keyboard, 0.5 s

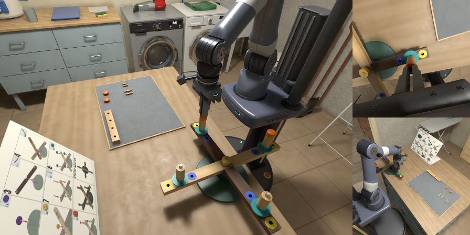R 108 459 535, 2 100 -4, -39 4 92, 9. Base. Camera 636, 1 67 74, 100 -2 0

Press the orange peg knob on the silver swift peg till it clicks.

> f15 w2 k2 l1
